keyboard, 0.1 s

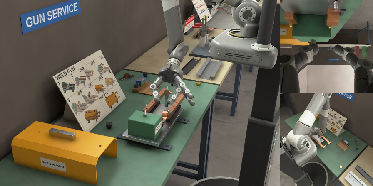R 109 680 1396, -28 57 -77, 93 -4 -36, 33, tips 0 -29 176, 30 124 157, 0 26 178, -30 124 158. Base. Camera 851, 0 42 91, 100 0 0

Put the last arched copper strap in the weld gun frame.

> a17 r17 s2 x1
